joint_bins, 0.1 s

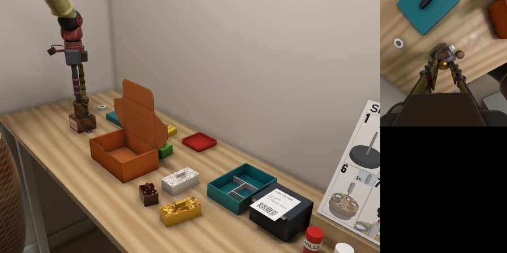R joints -13 32 22 85 0 41 66, 645 148 154, 0 0 -100, -80 -60 0, 34. Torso joints 363. Base. Camera -283 -847 625, 80 43 -43, 48 -88 2

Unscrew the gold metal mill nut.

128 128 128 128 128 128 170 66 128 128 128 128
